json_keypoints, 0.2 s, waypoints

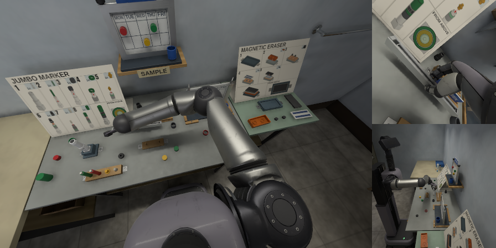R 480 163 858, 0 0 -100, 100 -1 0, 11, tips 13 26 104, 20 50 105, 6 50 105, -8 35 48. Base. Head -12 59. Camera 118 -13 1404, 50 -11 -86, -20 -98 0
{"arm": {"points": [479.3, 162.8, 977.7, 463.9, 163.3, 857.7, 495.3, 162.9, 857.8], "thumb": [12.8, 25.7, 104.4], "index": [19.7, 49.8, 104.8], "middle": [5.8, 49.5, 105.4], "ring": [-8.3, 35.1, 47.9]}, "base": [0.0, 0.0, 0.000], "head": [-0.206, 1.028]}

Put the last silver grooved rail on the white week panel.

{"arm": {"points": [482.9, 105.1, 1012.2, 473.0, 105.4, 892.2, 493.0, 105.1, 892.3], "thumb": [13.8, 39.2, 100.3], "index": [19.0, 44.6, 103.3], "middle": [5.1, 42.0, 102.2], "ring": [-8.3, 35.6, 47.5]}, "base": [0.0, -0.2, 0.000]}
